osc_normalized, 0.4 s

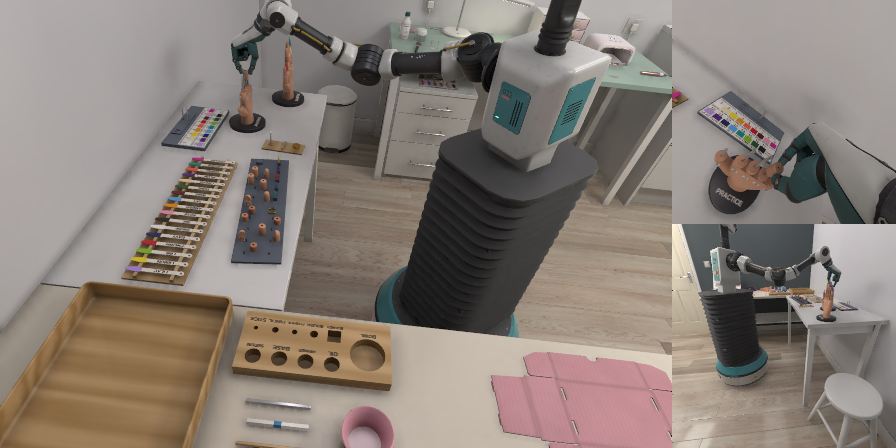R 501 -703 964, 1 0 -100, 81 -59 1, 4, tips 15 32 124, 16 59 126, 7 44 66, -10 42 59, -21 41 53. Base. Camera 996 559 1516, -44 -60 -66, -85 53 8

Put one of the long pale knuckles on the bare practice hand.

[0.000, 0.002, -0.115, 0.000, 0.000, 0.000, 0.93, -0.001, -0.028, 0.007, -0.004, 0.031, 0.009, 0.000, 0.000, 0.000, 0.000, 0.000, 0.000, -0.001, 0.000, 0.006, 0.000, 0.000, 0.000]
